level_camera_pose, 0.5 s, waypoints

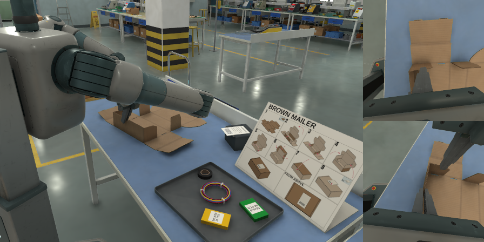R -280 612 1275, -35 89 30, 65 0 76, 5. L -319 595 1383, 0 100 0, 64 0 77, 0. Base. Camera 684, 1 43 90, 100 -1 0
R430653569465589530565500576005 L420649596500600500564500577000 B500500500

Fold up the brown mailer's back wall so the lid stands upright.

R430656569467589532570500571000 L429642606500600500568500573052
